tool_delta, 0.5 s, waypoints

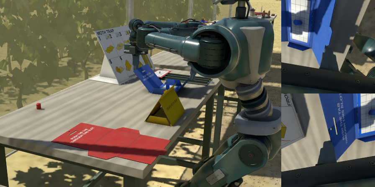R -16 400 1680, 0 100 0, 91 0 -40, 0. L 249 413 1567, -16 98 8, 90 18 -39, 0. Base. Camera 503, 1 30 95, 100 -2 0

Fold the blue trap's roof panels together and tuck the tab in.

R500500500500501500500 L500446503533500500501 B500500500
